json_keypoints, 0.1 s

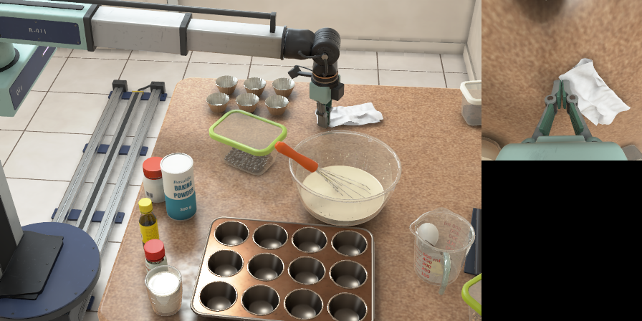R 942 -13 915, 3 5 -100, 47 88 6, 1. Base. Camera 933 -1505 1988, -11 77 -63, 99 12 -3
{"arm": {"points": [938.5, -19.3, 1035.3, 937.0, -22.5, 914.9, 947.0, -3.8, 916.1]}, "base": [0.0, 0.0, 0.000]}

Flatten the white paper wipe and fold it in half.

{"arm": {"points": [938.8, -17.9, 1040.3, 933.7, -27.7, 919.4, 950.9, 4.3, 921.6]}}
